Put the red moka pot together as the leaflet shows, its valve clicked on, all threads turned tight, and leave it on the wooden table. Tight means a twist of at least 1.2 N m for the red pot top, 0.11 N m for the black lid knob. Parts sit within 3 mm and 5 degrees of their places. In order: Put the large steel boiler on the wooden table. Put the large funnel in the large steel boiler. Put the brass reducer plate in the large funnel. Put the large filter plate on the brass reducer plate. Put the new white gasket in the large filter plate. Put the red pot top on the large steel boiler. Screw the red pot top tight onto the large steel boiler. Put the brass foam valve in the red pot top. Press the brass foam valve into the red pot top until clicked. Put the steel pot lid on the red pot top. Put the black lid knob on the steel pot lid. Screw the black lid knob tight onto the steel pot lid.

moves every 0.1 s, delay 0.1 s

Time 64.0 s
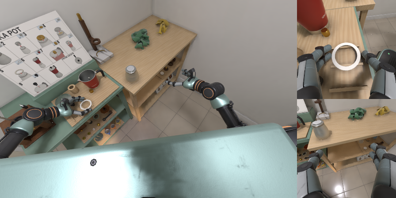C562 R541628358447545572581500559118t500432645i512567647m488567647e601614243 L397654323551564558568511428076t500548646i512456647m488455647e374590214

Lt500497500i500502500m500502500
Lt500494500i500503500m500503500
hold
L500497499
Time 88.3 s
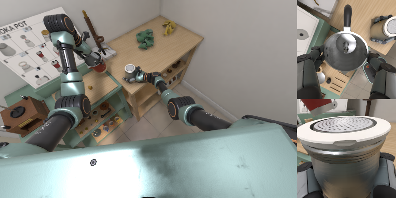C562 R459655387411525538540500592078t500450645i512545648m488544646e534605296 L418611377505595531596505471093t500555646i512445647m488445647e425597292

L536481507503470486500
L536484506500470486500
L538487506497469486500
L539491505493468487500
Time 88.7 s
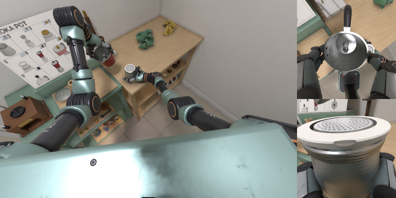C562 R459655387411525538540500592078t500450645i512545648m488544646e534605296 L436603381509593536596482522093t500554646i512445647m488444647e438594295

L538495504490469490500
L537498503489469492500
L537501502487469495500
L537504501485469498500
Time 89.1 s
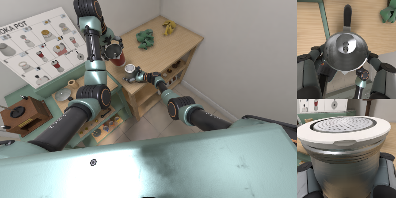C562 R458655386411525538540500592078t500450645i512545648m488544646e534605296 L450603383507596526576478561093t500554646i512445647m488444647e447588299

L535505501486470500500
L530506500488474501500
L523506499490479502500
L515505498493486502500
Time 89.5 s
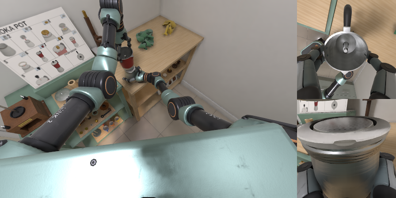C562 R458655386411525538540500592078t500450645i512545648m488544646e534606296 L465607383499600504541497591093t500554646i512445647m488444647e456572305

L508504498497492501500
L503502498499496500500
L501500498500499500500
hold
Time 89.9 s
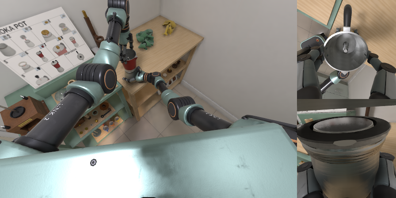C562 R459655386411525538540500592078t500450645i512545648m488544646e534606296 L467609383498600501533500594093t500554646i512445647m488444647e457568306

L500498498
hold
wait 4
L499498497
hold
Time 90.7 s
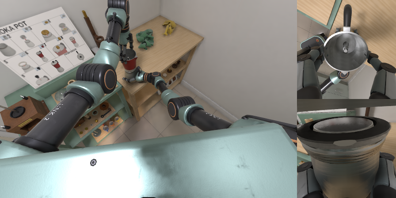C562 R459655386411525538540500592078t500450645i512545648m488544646e534606296 L467609383498600501534500594093t500554646i512445647m488444647e457569306

L499498497
hold
hold
hold
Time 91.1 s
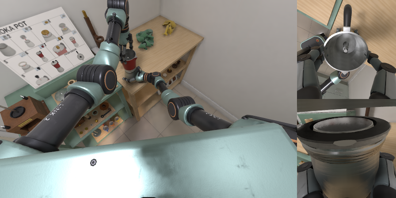C562 R459655386411525538540500592078t500450645i512545648m488544646e534606296 L467609383498600501534500594093t500554646i512445647m488444647e457569306

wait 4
L496499500499500498500
L492499502498500496500
L490499502498500494500
L491500501499500494500
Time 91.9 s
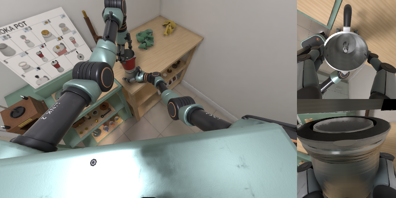C562 R458655386411525538540500592078t500450645i512545648m488544646e534606296 L465609384502600499534501594093t500554646i512445647m488444647e454567307

L494502500
L498503499
L502501497
L504500496
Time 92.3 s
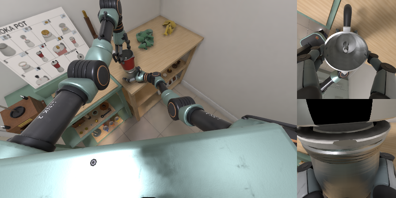C562 R459655386411525538540500592078t500450645i512545648m488544646e534606296 L463611385506600498534500594093t500554646i512445647m488444647e451567307

L506500496501500502500
L506501496502500505500
L506501496502500507500
L505500497502499506500
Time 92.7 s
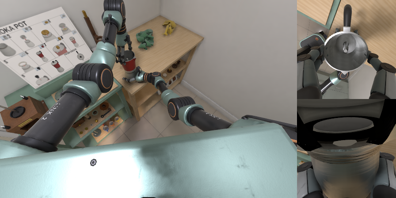C562 R459655386411525538540500592078t500450645i512545648m488544646e534606296 L465612384500600500534500594093t500554646i512445647m488444647e455569306

L503500497501500504500
hold
L500498498
hold
hold
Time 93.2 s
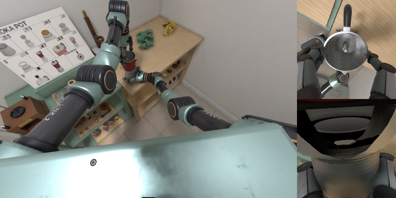C562 R459655386411525538540500592078t500450645i512545648m488544646e534606296 L466612384497600501534500594093t500554646i512445647m488444647e456570306

L500499498
L500501498
L500503498
L500502498500502500500
L500500497500513500500
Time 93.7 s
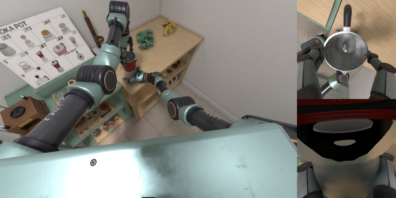C562 R459655386411525538540500592078t500450645i512545648m488544646e534606296 L466614384497600501534500594093t500555646i512445647m488445647e456570306

L500501497500527500500
L500501497500541500500
L500501497500551500500
L499501497500554500500
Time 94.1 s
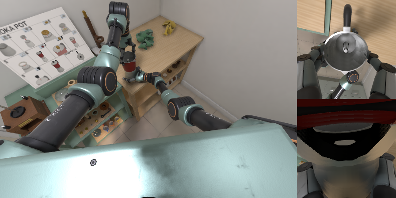C562 R458655387411525539540500592078t500450645i512545648m488544646e534606296 L466614384498600502573500568093t500555646i512445647m488445647e456572305

L499501497500555500500
L499500497500555500500
L499501497500555500500
L499501498500555500500
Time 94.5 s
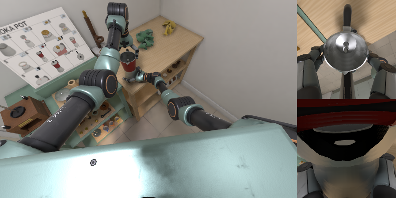C562 R458655387411525539540500592078t500450645i512545648m488544646e534606296 L466614383500600503600500493093t500555646i512445647m488445647e456574304

L498500498500555500500
L498500498500555500500
L498500498500555500500
L498500499500555500500
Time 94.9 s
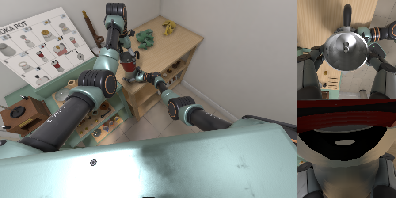C562 R458655387411525539540500592078t500450645i512545648m488544646e534606296 L466614383502600502562500422093t500555646i512445647m488445647e455574305

L499500499500555500500
L499500499500554500500
L499500499500556500500
L499500499500556500500
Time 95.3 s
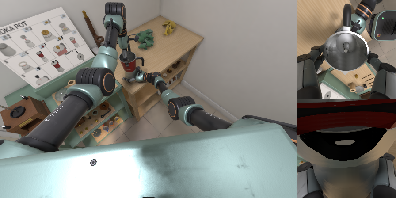C562 R458655387411525539540500592078t500450645i512545648m488544646e534606296 L465614383503600500486500401093t500555646i512445647m488445647e454571306

L500500499500556500500
L500500499500555500500
L500500499500556500500
L500500499500555500500
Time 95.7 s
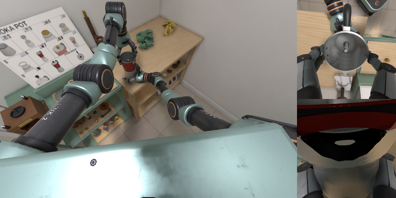C562 R459655387411524539540500592078t500450645i512545648m488544646e534606296 L465614384502600498418501443093t500555646i512445647m488445647e454568307

L500500499500556500500
L500500498500556501500
L501500498500555501500
L501500498500555501500
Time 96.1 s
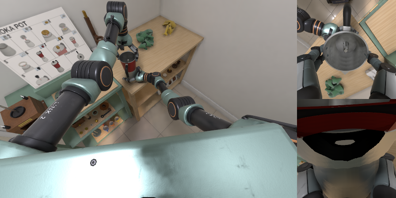C562 R458655387411525539540500592078t500450645i512545648m488544646e534606296 L465614384500600497403500523093t500554646i512445647m488445647e454566307

L501500498500556500500
L501500498500555500500
L501500498500553501500
L500500498501546501500
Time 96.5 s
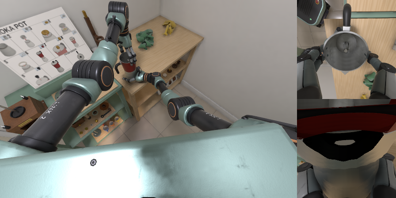C562 R458655387411524539540500592078t500450645i512545648m488544646e534606296 L466614384498600497443501582093t500555646i512445647m488445647e455566307

L500501498501537500500t500477499i500520500m500519500
L500501498500520500500t500492501i500507501m500507501
Lt500501500i500499500m500499500
Ri500494500m500469496 Lt500502500i500498500m500498500
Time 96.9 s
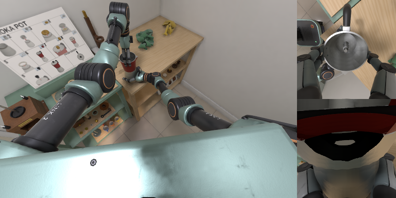C562 R458655387411524539540500592078t500450645i512545648m488544646e534606296 L466615384497600499492501600094t500555646i512444647m488444647e455568307

L499500498501500500500t500502500i500498500m500497500
Li500498500
L500498498500499500500t500504500i500496500m500497500
L500492498500495500500t500508500i500495500m500495500
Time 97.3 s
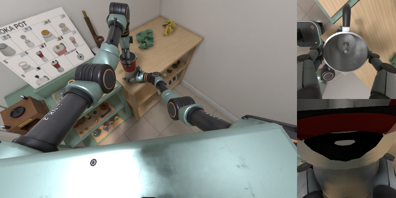C562 R459655387411525539540500592077t500450645i512543647m488544646e534606296 L466615384497600499492500600100t500558646i512441647m488441647e456568306

L500486498500490500500t500507500
L500484498500481500500
L499487498500472500500t500501500
L499492497500459500500
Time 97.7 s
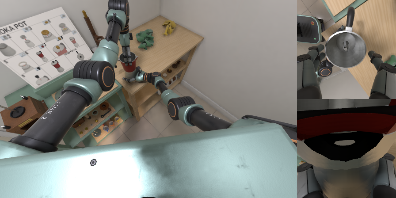C562 R459655387411525538540500592077t500450645i512543647m488544646e534606296 L466611384497600499476501597111t500565646i512437647m488437647e455566307

L499496497500448500500
L498499497500442500500
L498499497500442500500
L499499497500442500500
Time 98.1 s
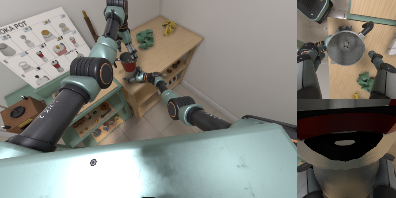C562 R459655387411525538540500592077t500450645i512543647m488544646e534606296 L465609384499600497413501549111t500565646i512437647m488437647e454564308

L500499497500442500500
L500499497500442500500
L500499497500441500500
L500499497500443500500
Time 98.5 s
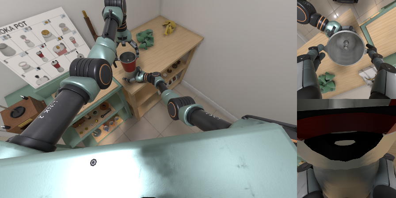C562 R459655387411525538540500592077t500450645i512543647m488544646e534606296 L465609384502600497406500465111t500565646i512437647m488437647e454566307

L500499497500442500500
L500499497500443500500
L500499497500441500500
L500499497500441500500
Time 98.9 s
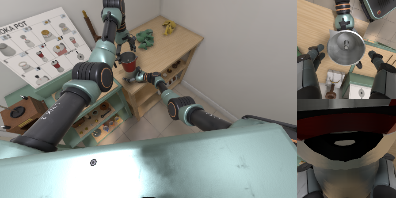C562 R459655387411525538540500592077t500450645i512543647m488544646e534606296 L465609383503600499456500410111t500565646i512437647m488437647e454568307

L501499497500442500500
L501499498500442500500
L501499498500443500500
L501499498500443500500
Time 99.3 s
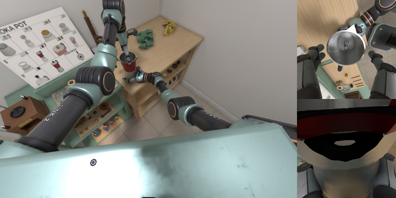C562 R459655387411525538540500592077t500450645i512543647m488544646e534606296 L466609383503600502542500409111t500565646i512437647m488437647e455572305

L501499498500443500500
L500499499500441500500
L500499499500441500500
L500498499500444500500
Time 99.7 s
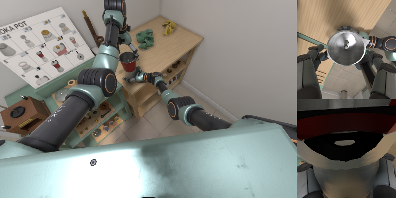C562 R459655387411525538540500592077t500450645i512543647m488544646e534606296 L466609383501600503599500484111t500565646i512437647m488437647e456572305

L500498499500445500500
L500499499500444501500
L500499499500445501500
L500504499500453500500
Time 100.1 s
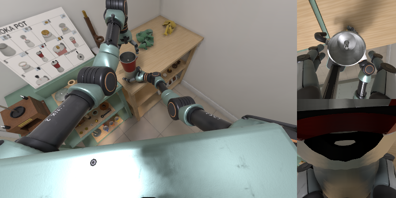C562 R459655387411525538540500592077t500450645i512543647m488544646e534606296 L466609383497600502578501562111t500565646i512437647m488437647e456570305

L500509499500463500500t500497500i500501500m500502500
L500512498500474500500t500493501i500503501m500504501
L500512498501485500500t500498500i500501500m500501500
L499508498501493500500t500492500i500508500m500508500
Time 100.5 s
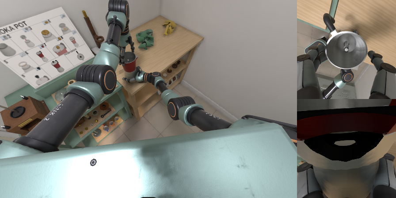C562 R459655387411525538540500592077t500450645i512543647m488544646e534606296 L466613384497600501539501592106t500561646i512438647m488439647e456571305

Lt500491499i500510499m500510499
L500499498500499500500t500493500i500505500m500505500
Lt500495501i500503501m500503501
Lt500482502i500511502m500512502
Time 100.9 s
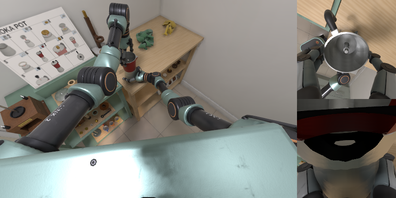C562 R459655386411525538540500592077t500450645i512543647m488544646e534606296 L466615384496600501535500594096t500557645i512444647m488444647e456571305

Lt500470499i500522501m500523501
hold
Lt500468497i500524499m500525499
Lt500469497i500525499
Lm500526499
L500499497500501500500
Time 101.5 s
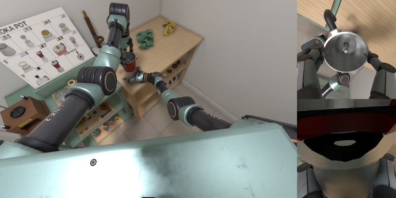C562 R459655386411525538540500592077t500450645i512543647m488544646e534606296 L466615384496600501535501594092t500555646i512445647m488445647e456571305

L500499497500511500500
L500499498500525500500
L499499498500539500500
L499499497500549500500
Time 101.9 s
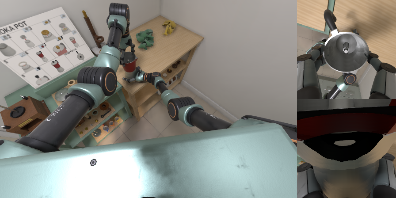C562 R458655387411525539540500592077t500450645i512543647m488544646e534606295 L466615384497600502564501577092t500555646i512445647m488445647e456572305

L499500497500554500500
L499500498500555500500
L499500498500556500500
L499499498500555500500
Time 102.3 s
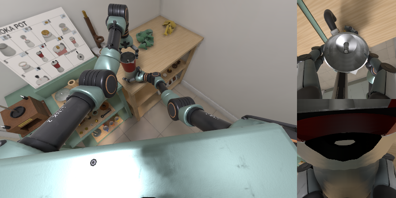C562 R458655387411525539540500592077t500450645i512543647m488544646e534606295 L466615384499600503600501506092t500555646i512445647m488445647e456574304

L499499498500555500500
L499500498500555500500
L499499498500556500500
L498499499500556500500
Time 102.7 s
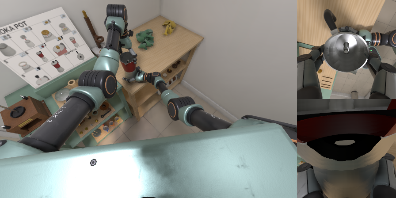C562 R458655387411525539540500592077t500450645i512543647m488544646e534606296 L466615383502600503572501430092t500555646i512445647m488445647e455574304

L499500499500554500500
R501498498 L499500499500555500500
L499500499500555500500
Rt500527497i500496500m500470496 L499500499500555500500
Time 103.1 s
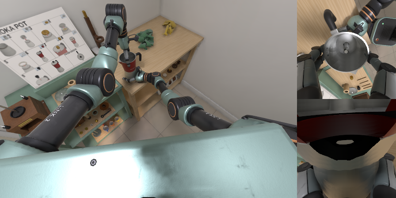C562 R458655387411525539540500592077t500450645i512543647m488544646e534606296 L466615384503600500499500400092t500555646i512445647m488445647e454572306

L500500499500556500500
L500500499500555500500
Rm500472497 L500500498500555500500
L500500498500556500500
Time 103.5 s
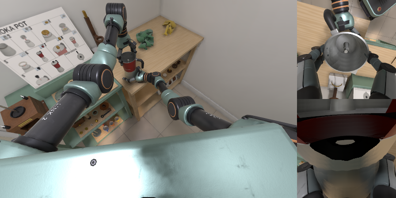C562 R459655387411525539540500592077t500450645i512543647m488544646e534605296 L466615384503600497425500433092t500555646i512445647m488445647e454569307

L501500498500555500500
Rm500470497 L501500498500555500500
L501500498500556500500
L501499498501555500500
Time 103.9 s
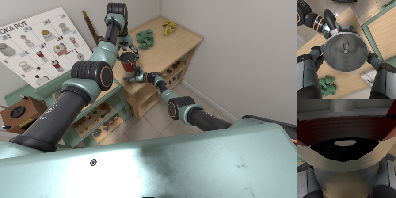C562 R459655387411525538540500592077t500450645i512544647m488544646e534606296 L466615384501600496400501499092t500554646i512445647m488445647e454567307

L501499498501554500500
L501499498500556500500
L500499498500555501500
Rm500471497 L500499497501555500500
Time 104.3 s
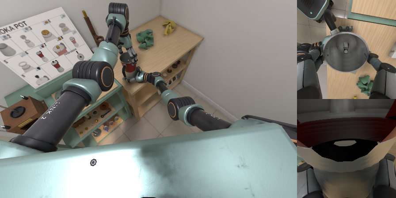C562 R459655387411525539540500592077t500450645i512544647m488544646e534606295 L466616384498600497439501579092t500554646i512445647m488445647e455567307

L500499497500547500500
L500499498500538500500t500474499i500521500m500521500
L500499498500524500500t500489501i500509501m500509501
Rm500470496 L500499497t500501500i500499500m500499500
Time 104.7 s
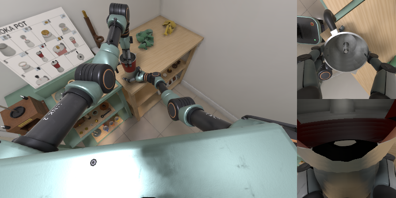C562 R459655386411525539540500592077t500450645i512544647m488544646e534606295 L466616384497600499488501599093t500555646i512445647m488445647e455569306

Lt500502500i500498500m500498500
Lt500502500i500497500m500497500
Lm500498500
Lt500501500i500498500m500498500
Rm500471497 L500494498501497500500t500508500i500494500m500494500
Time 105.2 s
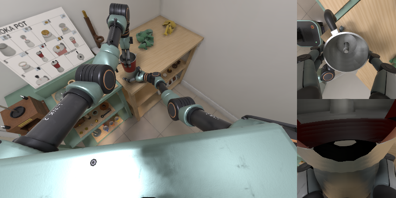C562 R459655386411525539540500592077t500450645i512544647m488544646e534606295 L466616384497600499491501600100t500559646i512442647m488442647e456569306

L500488498501492500500m500495500
L500485498500483500500t500505500i500496499m500496499
L500485498500474500500
L499490498500462500500
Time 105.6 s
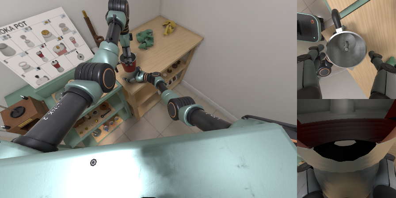C562 R459655386411525538540500592077t500450645i512544647m488544646e534606295 L466610384497600499467500594112t500566646i512437647m488437647e456567307

L499496498500452500500
L499499498500446500500
L499499498500443500500
L500499498500443500500
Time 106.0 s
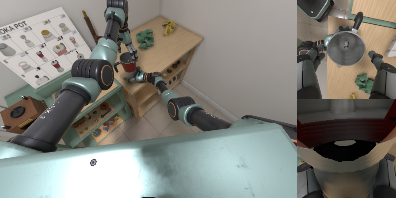C562 R459655386411525538540500592077t500450645i512544647m488544646e534606295 L466610384499600497410500544112t500565646i512436647m488436647e455565307

L500498498500445500500
L500499497500445500500
L500499497500445500500
L500499497500444500500
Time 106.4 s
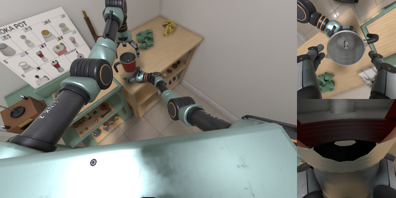C562 R459655386411525538540500592077t500450645i512544647m488544646e534606295 L466610384501600497407500464112t500565646i512436647m488436647e454565307

L500498498500443500500
L500499498500444500500
L500499498500445500500
L499504497500452500500
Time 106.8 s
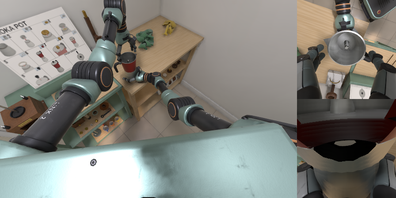C562 R459655386411525538540500592077t500450645i512544647m488544646e534606295 L466610384503600499465500406112t500565646i512436647m488436647e454568307

L500509497501463500500
L500514498501475500500
L500517498500484500500t500496500i500503500m500503500
L500518498500492500500i500502501m500502501
